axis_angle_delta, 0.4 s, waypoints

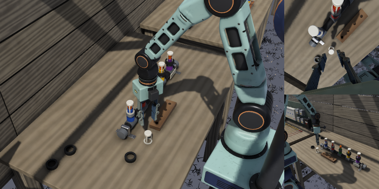R 390 17 129, 0 0 -100, -47 -88 0, 45. Base. Camera -74 765 1004, 41 -63 -65, -84 -54 -1

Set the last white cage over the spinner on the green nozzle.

position: -0.6 0.6 -6.6; rotation: 0.54 0.10 -0.84 0.6
base: 0.0 0.0 0.0
